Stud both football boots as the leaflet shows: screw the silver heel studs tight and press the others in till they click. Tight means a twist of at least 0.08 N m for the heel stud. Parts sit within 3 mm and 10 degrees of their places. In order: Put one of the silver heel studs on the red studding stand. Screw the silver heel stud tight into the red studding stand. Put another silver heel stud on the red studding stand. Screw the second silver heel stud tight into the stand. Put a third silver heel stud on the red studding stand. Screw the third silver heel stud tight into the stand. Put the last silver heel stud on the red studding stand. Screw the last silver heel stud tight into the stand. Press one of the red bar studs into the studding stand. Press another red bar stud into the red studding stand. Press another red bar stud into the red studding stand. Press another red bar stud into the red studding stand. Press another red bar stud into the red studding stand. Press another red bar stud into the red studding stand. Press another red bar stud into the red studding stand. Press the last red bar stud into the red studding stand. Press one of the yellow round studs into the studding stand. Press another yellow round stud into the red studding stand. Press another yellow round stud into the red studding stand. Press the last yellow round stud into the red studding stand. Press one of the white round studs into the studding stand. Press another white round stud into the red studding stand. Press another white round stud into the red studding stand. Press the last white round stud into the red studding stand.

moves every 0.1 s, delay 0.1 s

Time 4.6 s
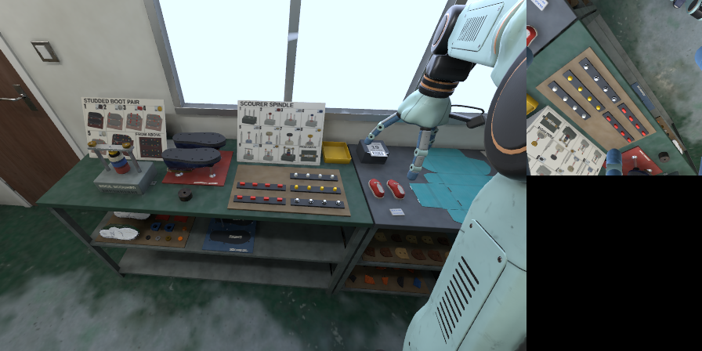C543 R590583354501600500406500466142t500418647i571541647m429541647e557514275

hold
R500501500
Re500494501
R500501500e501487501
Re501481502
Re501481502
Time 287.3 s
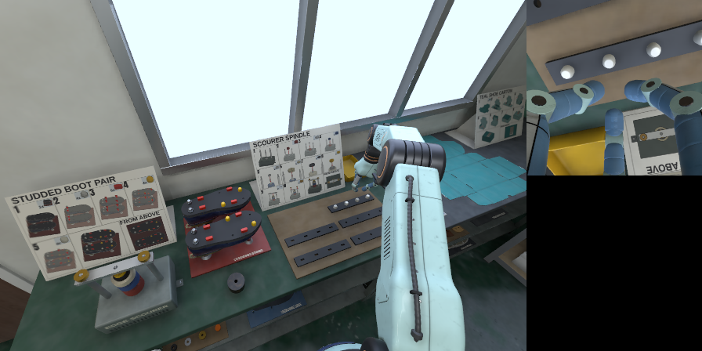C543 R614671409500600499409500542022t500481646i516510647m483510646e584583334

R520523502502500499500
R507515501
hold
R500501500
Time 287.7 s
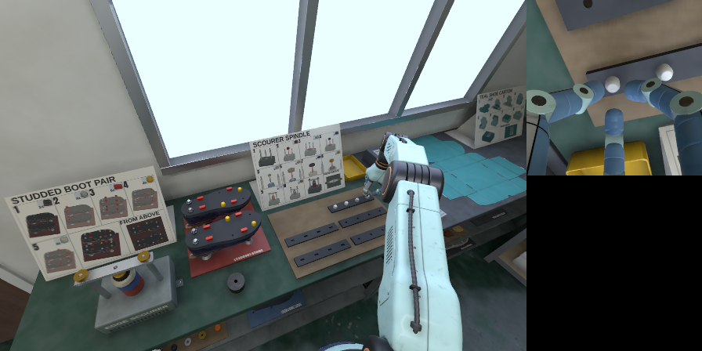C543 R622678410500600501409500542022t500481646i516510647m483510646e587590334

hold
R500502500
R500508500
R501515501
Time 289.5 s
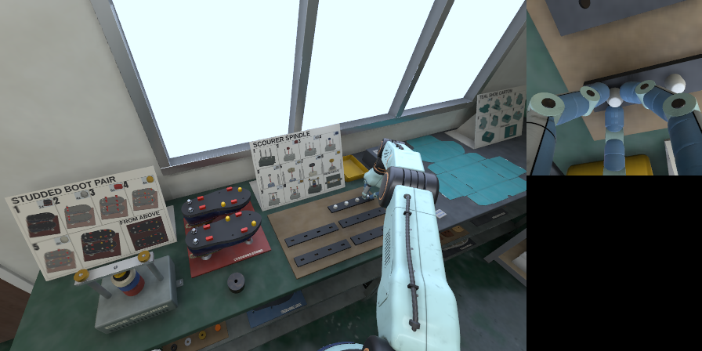C543 R622684410501600501409500542012t500487647i512507647m487507646e588595334

R500499500i487493492
R500495500m512493493
R500490500i488493493
R498481499
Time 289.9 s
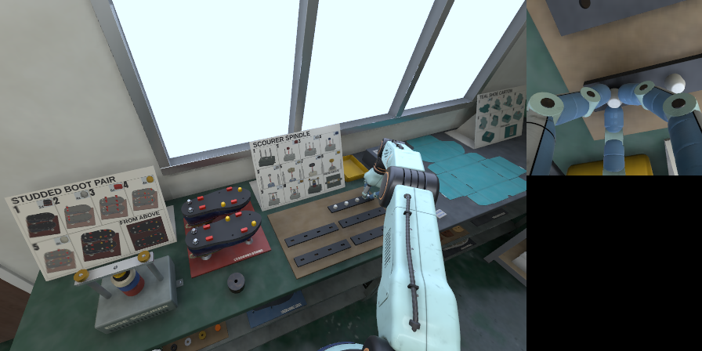C543 R622683410501600501409500542010t500487646i511506646m488507646e587593334

R494475498
R483475493499500500500
R471480487
R464484483
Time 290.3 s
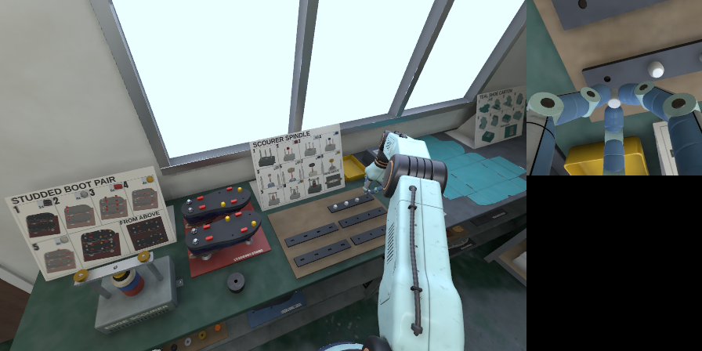C543 R617673408501600501409500542010t500487646i511506646m488507646e583577332

R461487482
R461489481
R461489482499500501500
R462489483
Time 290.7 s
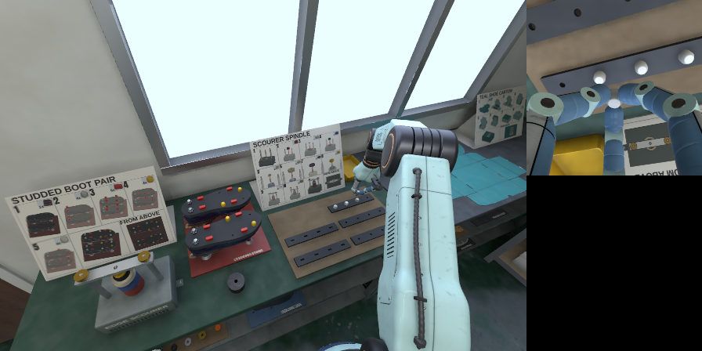C543 R600668400501600501409500542010t500487646i511506646m488507646e573560328

R461489482
R462490482
R461489482
R462489483
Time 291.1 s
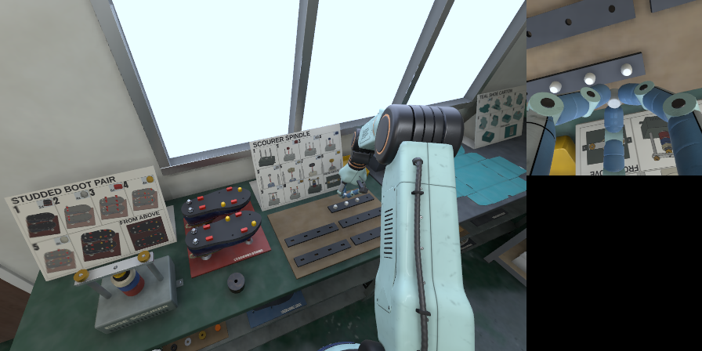C543 R583663392500600500409500542010t500487646i511506646m488507646e564548323

R462489483
R461489482
R460489482
R461489482i489493494m513494493
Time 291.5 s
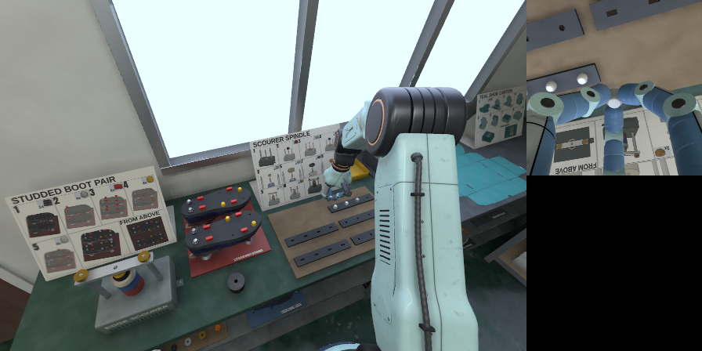C543 R566658384500600501409500542010t500487646i511506646m488507646e555540317

R462490483
R462490483
R461489482
R462489482
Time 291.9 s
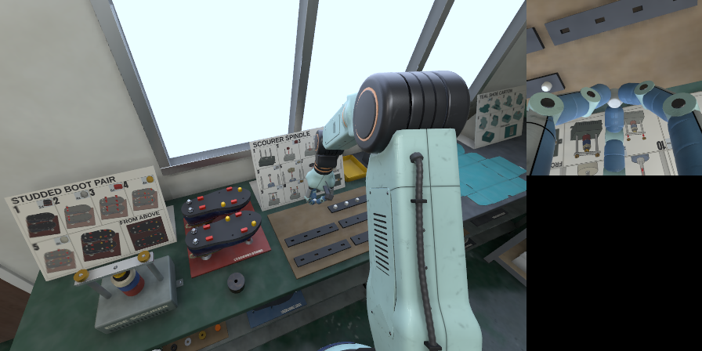C543 R549654377500600500409500542011t500488646i511506646m488507646e547533310

R461489482
R462490482
R462491482
R462492482
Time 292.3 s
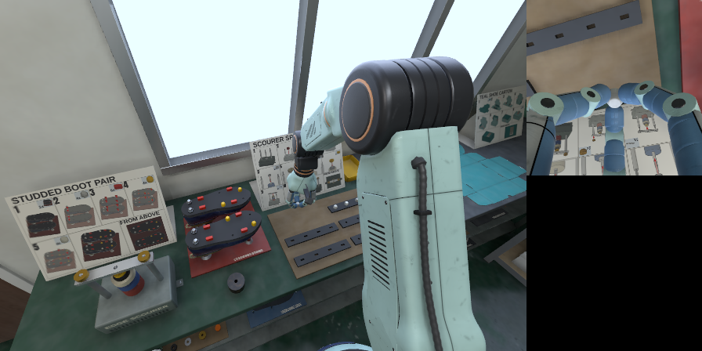C543 R532649369500600500409500542011t500488646i511506646m488507646e540528303

R461492483
R460495482
R460496481
R461498482
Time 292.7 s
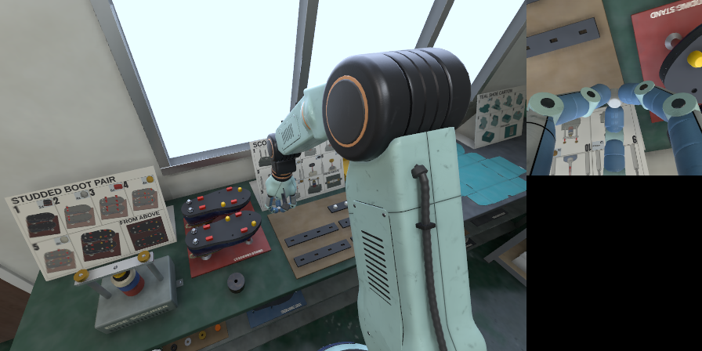C543 R514646361501600501409500542011t500488646i512506646m488507646e533526298

R461499482
R460500481499499500500
R460500481
R461500482
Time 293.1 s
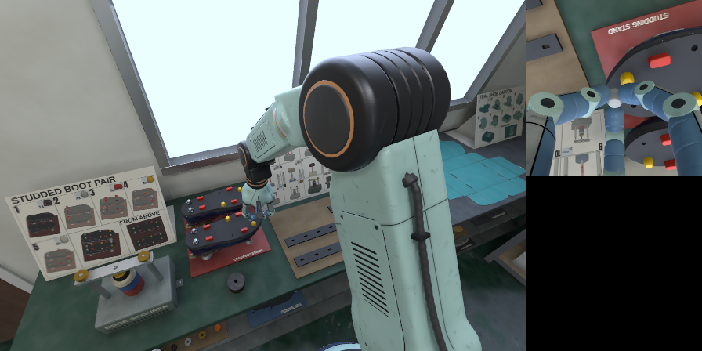C543 R497646353501600500409501542011t500488646i512506646m488507646e526526295

R462501482500500501500
R471508486
R481514491
R490511496
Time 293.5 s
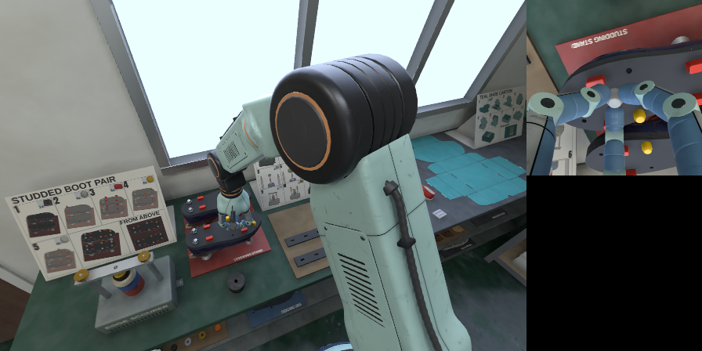C543 R482648346501600500409501542011t500488646i512506646m488507646e520528295

hold
hold
R501500500
R500501500
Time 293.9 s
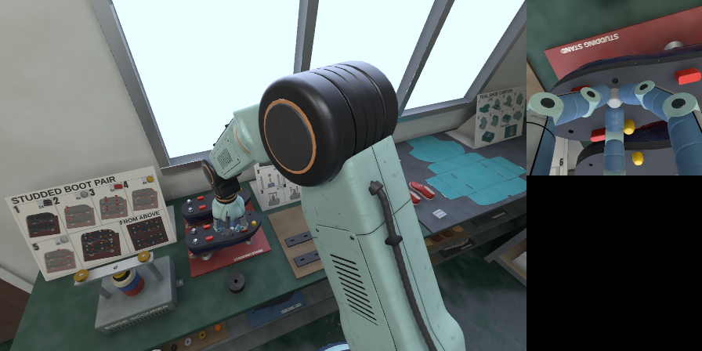C543 R481650346500600500409500542011t500488646i512506646m488507646e519528295

R500506498
R500511497
R500511498
R500508499
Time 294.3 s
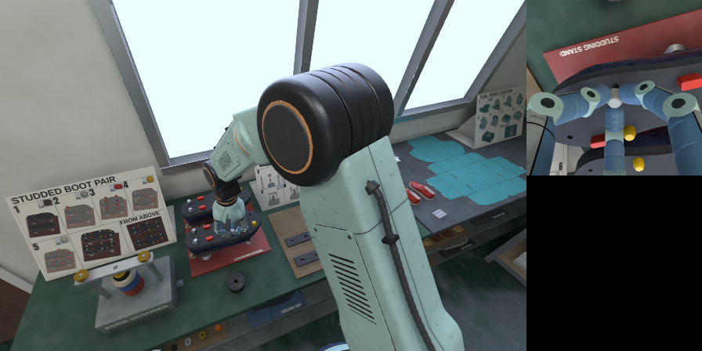C543 R481653345500600500409500542011t500488646i512506646m488507646e518530296

R501506500
R501505500
R500503500
hold
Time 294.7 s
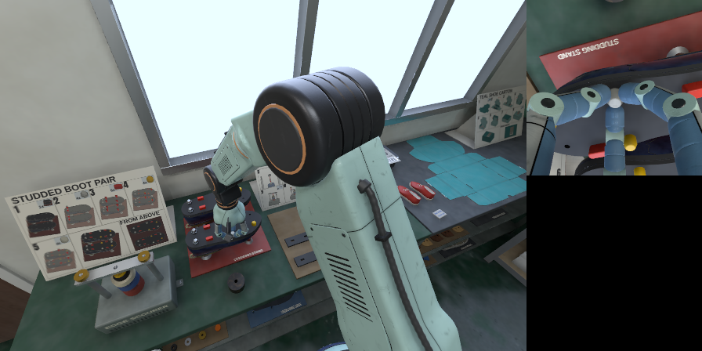C543 R481655345500600500409500542011t500488646i512506646m488507646e518530297

hold
R500504500t500514492i481489487m519488487
R500507500t500518490i476486483m524486483
R500509500t500519489i476486483m524486483
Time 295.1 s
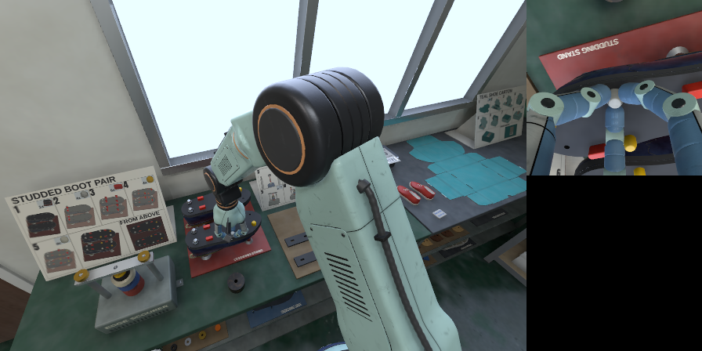C543 R481656345500600500409500542010t500488645i511506646m489507645e517531297

R501510500
R500510500i475486482
hold
R501506500
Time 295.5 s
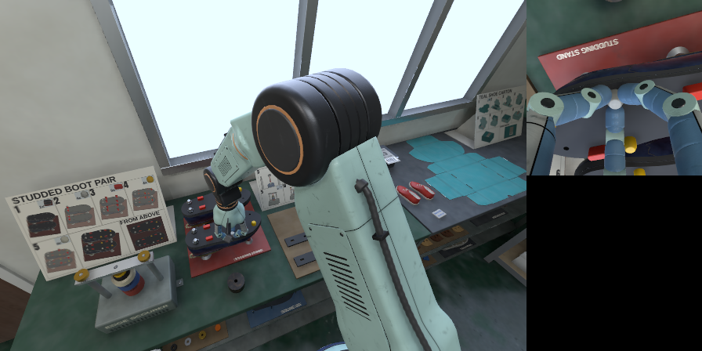C543 R480656345500600500409500542009t500489645i511506645m489507645e517531298

R501503500
R501499500
R501497500
R501497500
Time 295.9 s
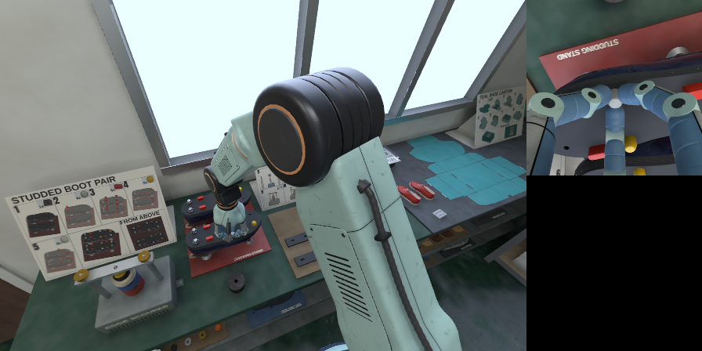C543 R481655344500600500409500542009t500489645i511506645m489507645e518530297

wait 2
R500499500t500509495i487493492m512492492
R500500500t500499500i499500500m501500500
Rt500498500i502501500m498501500
R501498501t500497500i503502500m497502500
R503486502
R509476504t500498500
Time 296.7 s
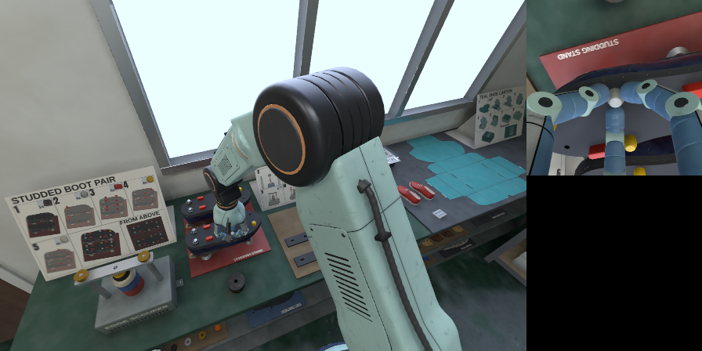C543 R481654345500600500409500541015t500486646i514508646m486509646e519529296

R528480512t500497500i501501500
R547488522t500497501i502501501m499500501
R556495528t500497501m498500501
R558498529
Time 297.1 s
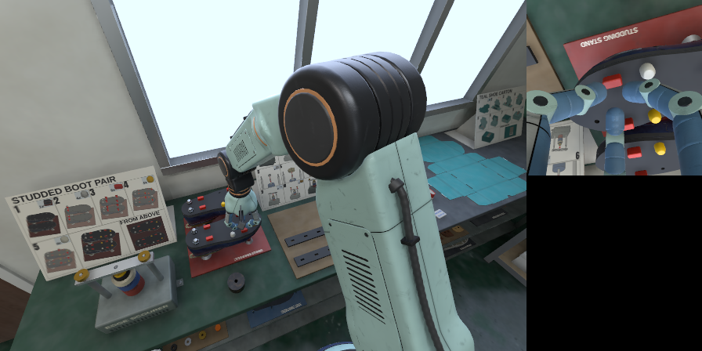C543 R496647352500600500409500542020t500483646i516509646m485510646e528526296

R558501528
R557503527t500499500
R558508528
R557512528
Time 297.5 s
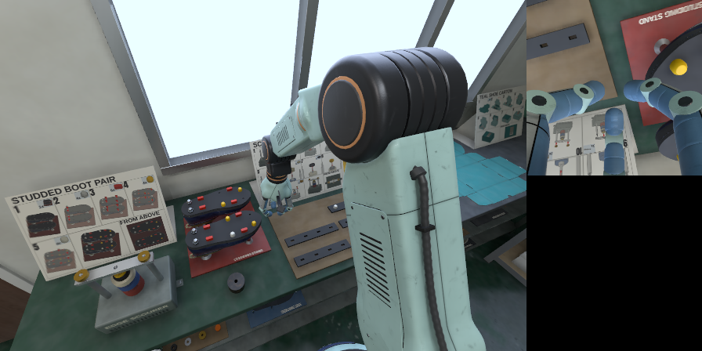C543 R521647363499600500409500542022t500481646i516509647m484509646e538528302

R557515528
R556516528
R556517527
R557517527
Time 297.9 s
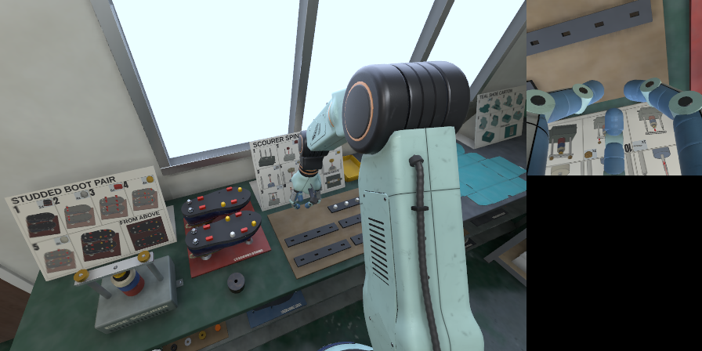C543 R546654375499600499409500542022t500481646i516509647m484509646e548535312

R556517527
R556518527
R556518528
R555517527
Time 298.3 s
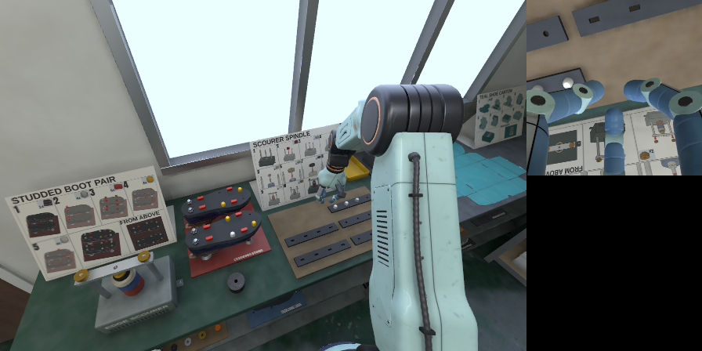C543 R571661387499600499409500542022t500481646i516509647m484509646e561546322

R556518527
R556518527
R554518527
R550518525
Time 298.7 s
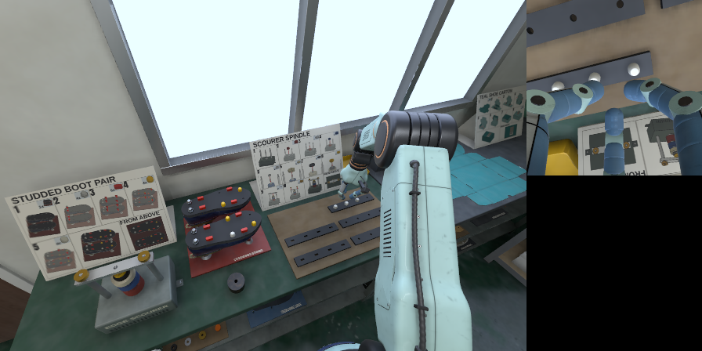C543 R596669399500600499409500542022t500481646i516509647m484509646e574563330

R535522518
R520525510
R507516504
R501506502
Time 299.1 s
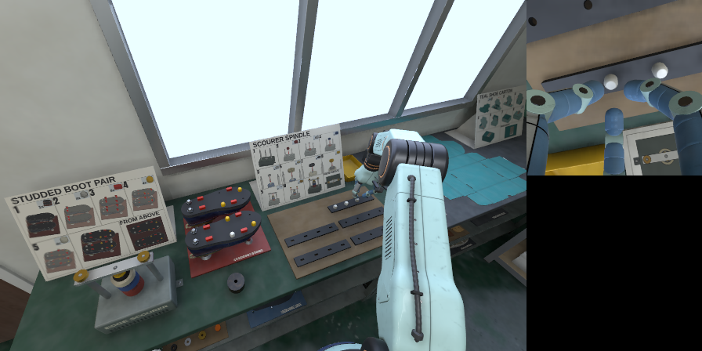C543 R609678405500600499409500542022t500481646i516509647m484509646e580577333

hold
hold
R499509500
R499516500
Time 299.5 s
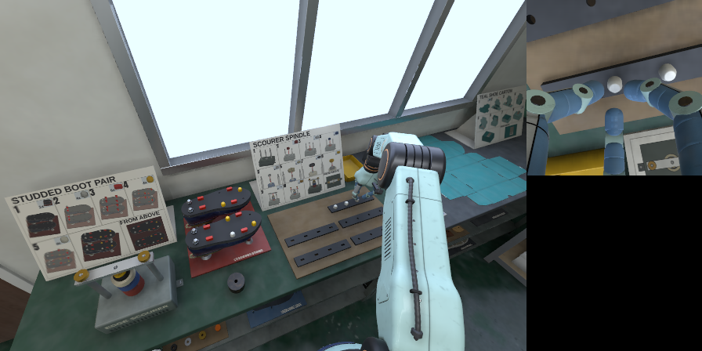C543 R609679405500600500409500542022t500481646i516509647m484509646e580578334

R500515500
R500509500
R500505500
hold
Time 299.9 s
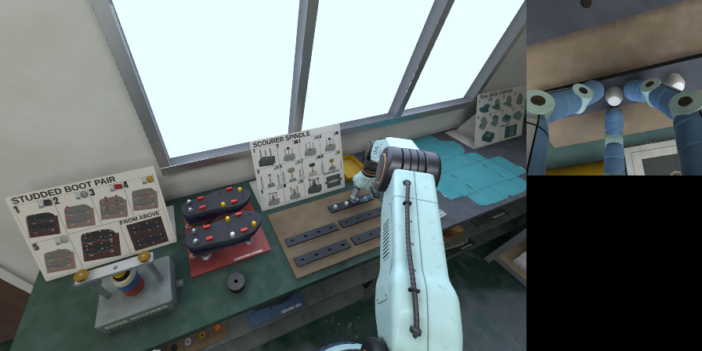C543 R609684405500600500409500542022t500481646i516509647m484509646e581581334

Ri501501500
hold
Rt500505500i496498500m504498500
hold
R500500500500501500500t500505500m504498500
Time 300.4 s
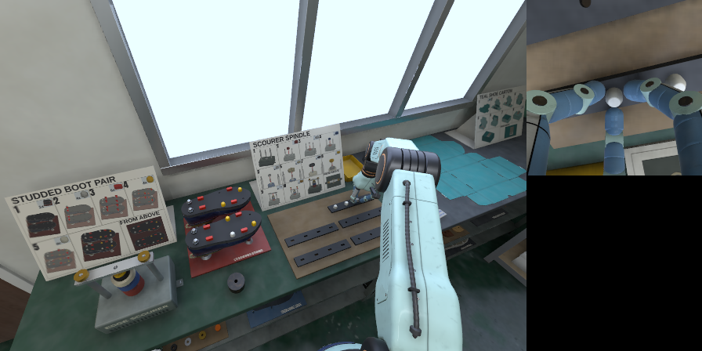C543 R609684405500600500409500542017t500484646i514508647m486508647e581581334

Rt500505500i495498500m504497500
Rt500503500i495497500m502499500
Rt500503498i495497497m505497497
Rt500507496i490494494m510494494
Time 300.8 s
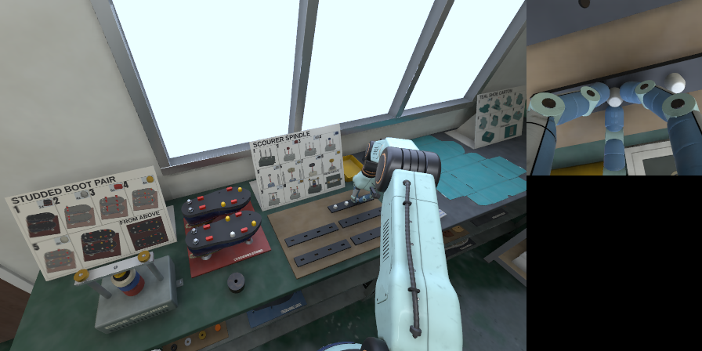C543 R609684405500600500409500543013t500486647i512507648m487507647e581581334

Rt500510494i486492491m514492491
Ri487493492
R500496500
R499490500
R498480500
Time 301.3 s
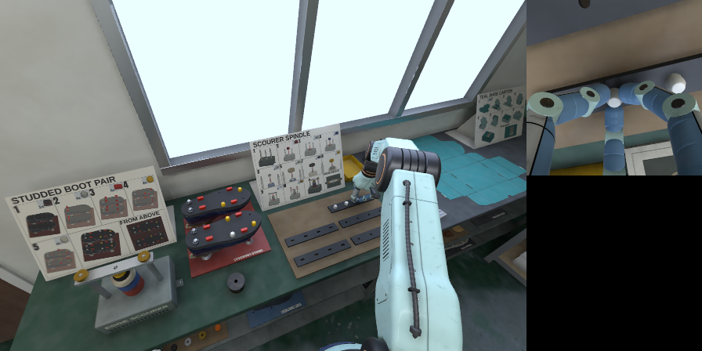C543 R609683405500600500409500542011t500487646i511506646m488507646e580579334

R494474499
R481475498
R467480497
R461484496
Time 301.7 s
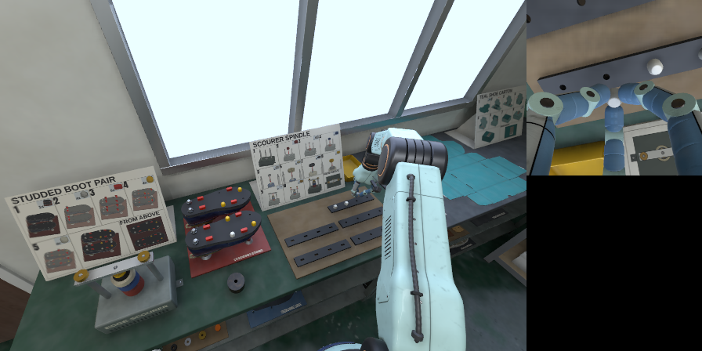C543 R603673405500600500409500542011t500487646i511506646m488507646e575569332

R459487496
R458488496
R458488496
R458488496
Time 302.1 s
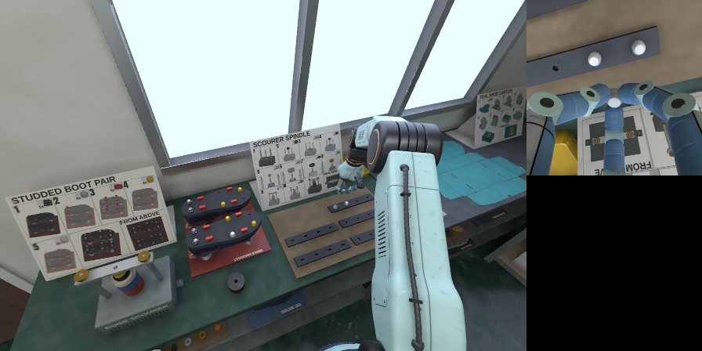C543 R585667403501600500409500542010t500487646i511506646m488507646e565560330

R458489496
R458489496
R458488496
R458488496
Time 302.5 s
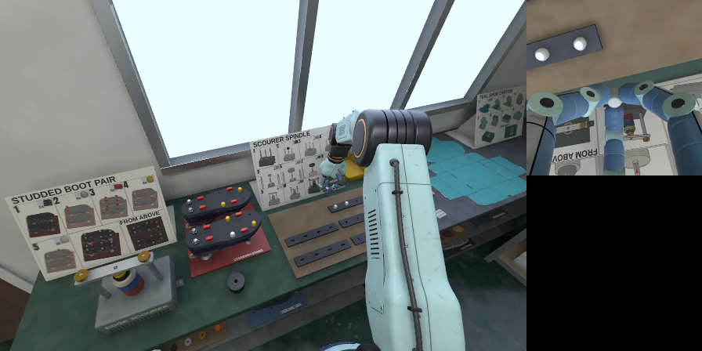C543 R566662401501600500409500543010t500487646i511506646m488507646e556554327

R457488496
R458488496
R459488496
R458488496
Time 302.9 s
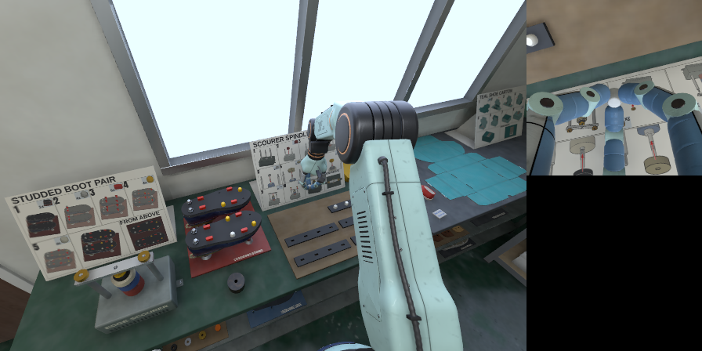C543 R547657400501600500409501542010t500487646i511506646m488507646e547550325

R457488496500499501500
R458489496
R458488496
R457488496
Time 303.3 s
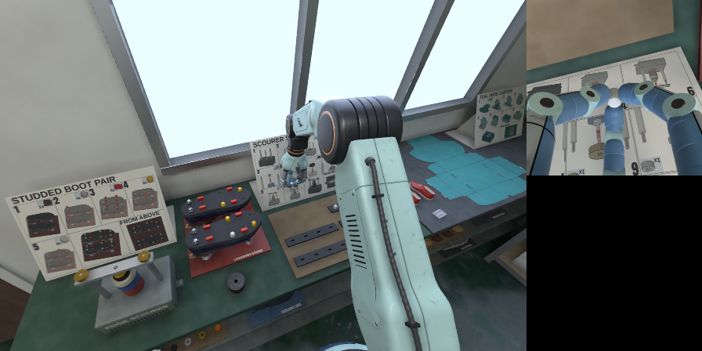C543 R529652398500600500409500542010t500487646i511506646m488507646e538547322

R458490496
R458492496
R457493496
R457495496
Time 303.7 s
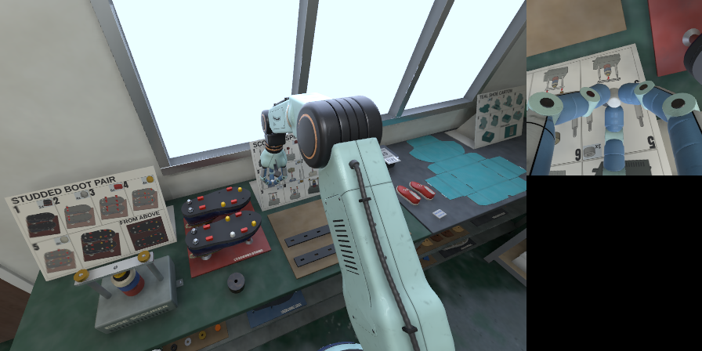C543 R510647396500600500409500542010t500487646i511506646m488507646e529548320

R456496495
R456498495
R457500496
R457500496
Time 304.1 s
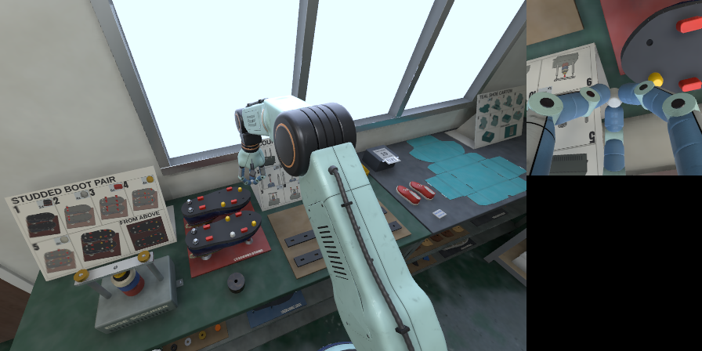C543 R491646395500600500409500542010t500487646i511506646m488507646e520552320

R456500495
R455500496
R459502496
R468509497
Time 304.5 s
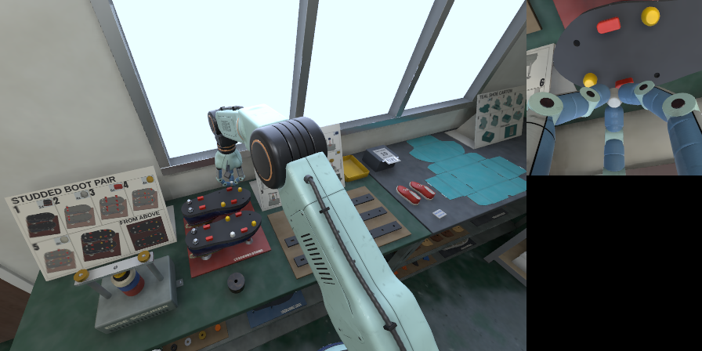C543 R471646393500600500409500542010t500487646i511506646m488507646e511560320

R478514498i488492492m512493493
R489510499
R498503500500500500500
hold
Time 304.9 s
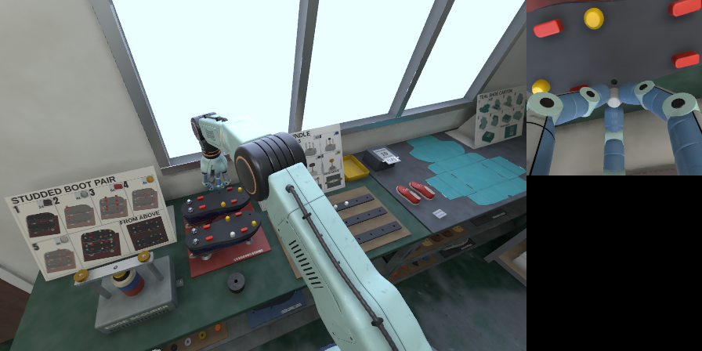C543 R463650392500600500409500542010t500487646i511506646m488506646e507565321

hold
R500506500
R501512499
R501512499
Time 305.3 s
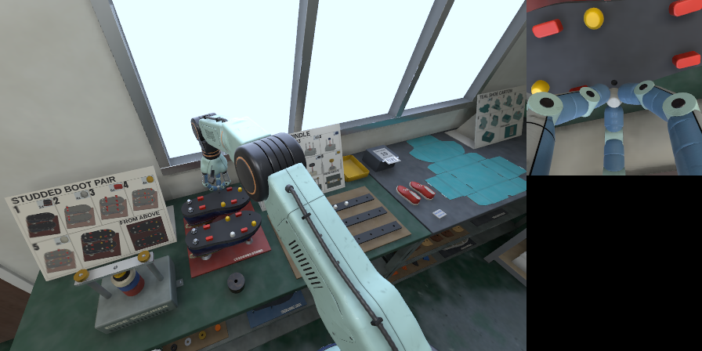C543 R463652392500600500409500542011t500487646i511506646m488506646e507566321

R501508499
R500505500
R500504500
hold
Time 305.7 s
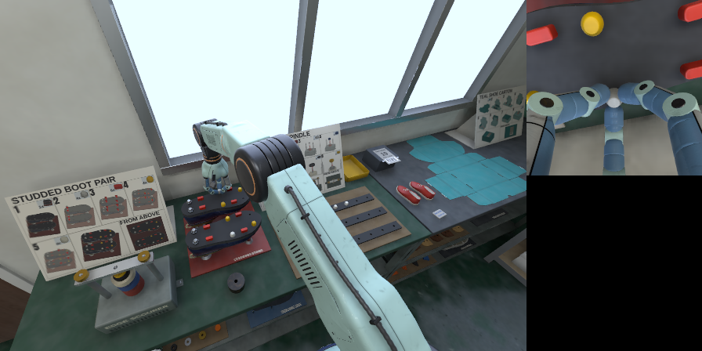C543 R463655392500600500409500542011t500487646i512506646m488507646e507566321

hold
R500504500t500512494i485491491m515491491
R500507500t500518490i478487484m523487484
R500509500t500519489i476486483m524486483
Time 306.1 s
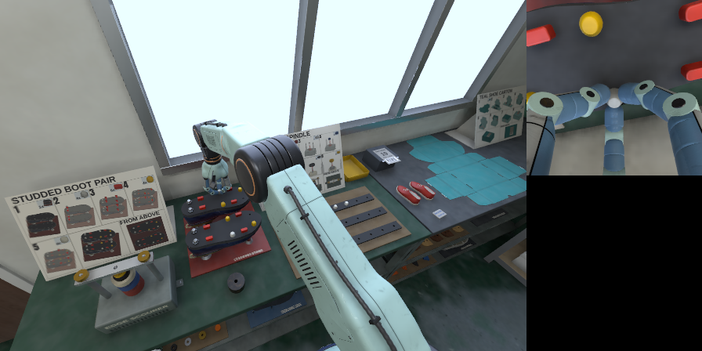C543 R463656392500600500409500542010t500487646i512506646m488507646e506567322

R500511500
hold
R500510500
R500507500
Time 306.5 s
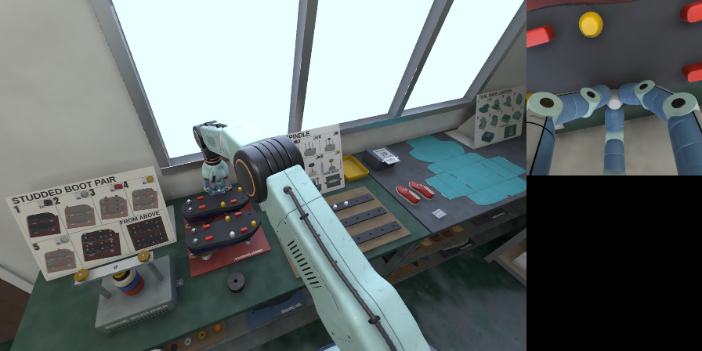C543 R463656392500600501409500542010t500488645i511506645m489507645e506567322

R500503500
R500500500
R500498500
R500498500
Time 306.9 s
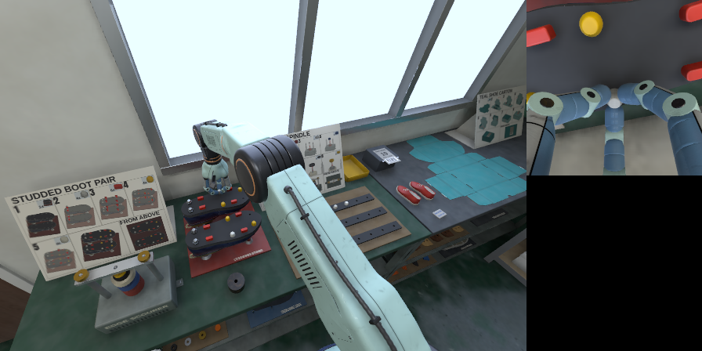C543 R463655392500600500409500542009t500488645i511506645m489507646e507566321

hold
hold
hold
R500502500
R500503500
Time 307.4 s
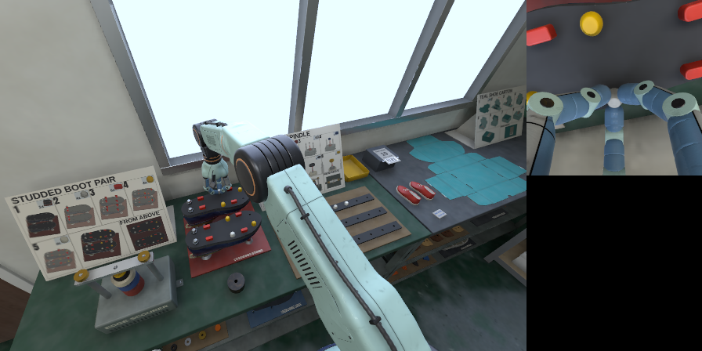C543 R463655392500600500409500542009t500488645i511506645m489506646e507566321

R500503500
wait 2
Rt500510495i487493492m513493492
Rt500501500i499500500m501500500
Rt500498500i502501500m498501500
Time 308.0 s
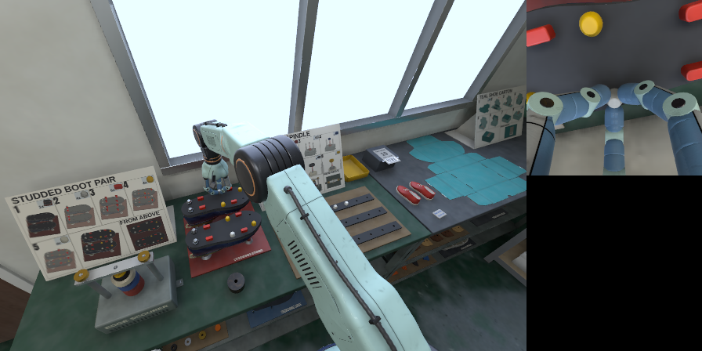C543 R463656392500600500409500542011t500487646i512506646m488507646e507567322

Rt500496500i503502500m497502500
hold
hold
Rt500499500
Ri501500500
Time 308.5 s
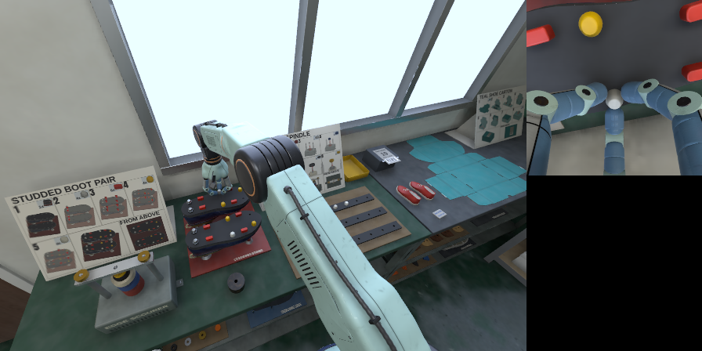C543 R463656392500600500409500542017t500484645i514508646m486509645e507567322

R500500500m499500500
R500498500
hold
R500498500t500499501i501501501m499501501
Rt500498501m499501501
Rt500498501i501502501m499501501
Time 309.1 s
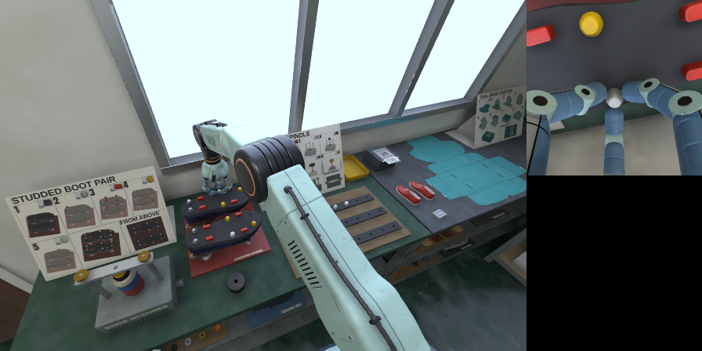C543 R463655392500600500409500542019t500483646i515508646m485509646e507566321

Ri501501500m499500500
Rt500504500i496498500m504498500
Rt500505500
Rt500505500m504498500
Rt500505500i496497500m504497500
